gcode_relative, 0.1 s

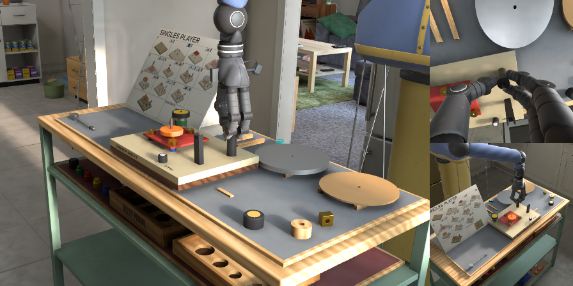R 728 -94 114, -2 4 -100, 26 97 3, 11, tips 0 -18 176, 15 18 178, -15 14 176. Base. Camera 1512 808 500, -60 -73 -33, -78 62 3

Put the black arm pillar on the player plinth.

G91 G1 X0.2 Y-0.3 Z-1.0 A0.0 B0.0 C0.0 S0.3
